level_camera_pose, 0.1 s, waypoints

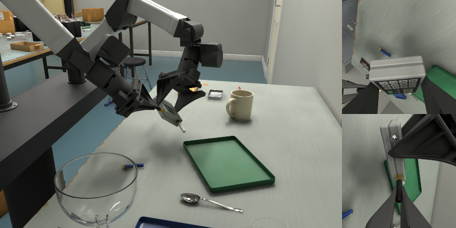R -49 302 793, 74 67 12, 68 -73 -13, 8. L -14 337 866, -29 72 -63, 71 60 36, 65. Camera 448, 0 38 92, 100 0 0
R488576448574567512568427487008 L497584466471572437571560536065

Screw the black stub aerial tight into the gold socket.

R488575448575565512566426488027 L497584467472572437571560537054
